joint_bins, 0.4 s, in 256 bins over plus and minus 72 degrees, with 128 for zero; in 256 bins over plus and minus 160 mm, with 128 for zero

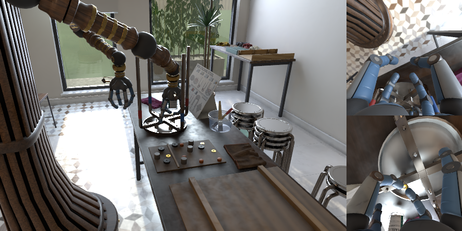R joints -10 64 -99 47 75 -66 -67, 680 184 61, 0 0 -100, -63 77 0, 13, tips 0 -16 160, 122 0 174, 0 18 162, -122 0 174. L joints 79 67 -132 128 44 -75 -11, 391 294 109, 1 0 -100, -27 96 0, 52, tips 0 36 179, 36 0 179, 0 -35 179, -36 0 179. Torso joints 499. Base. Camera 301 -1199 685, 24 88 -40, 96 -26 1

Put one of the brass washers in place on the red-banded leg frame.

126 126 129 124 128 129 126 9 128 128 128 127 128 128 127 127 127 128 128 128 128 128 128 128 128 128 128 68 128 128 128 128 128 128 128 128 128 128 128 128 128 128 128 128
